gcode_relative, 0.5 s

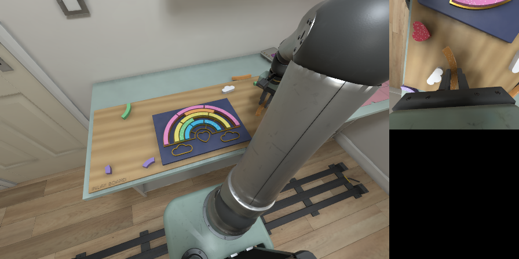R 357 -287 861, 0 0 -100, 90 43 0, 16. Base. Head -17 55. Camera 1 128 1333, 55 -17 -82, -30 -96 0

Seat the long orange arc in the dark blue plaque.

G91 G1 X1.7 Y115.5 Z12.2 A0.3 B-0.5 C10.2 S0.0
